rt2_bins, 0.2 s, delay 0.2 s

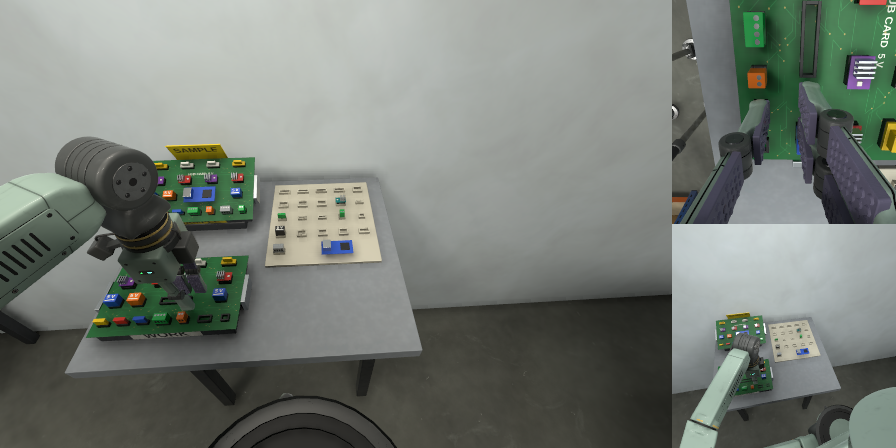R 556 146 85, 0 0 -100, 98 -20 0, 20. Base. Camera 233 -21 530, 67 -18 -72, -26 -96 0

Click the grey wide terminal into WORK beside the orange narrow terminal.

0 149 99 128 128 128 128 212 128 128 128
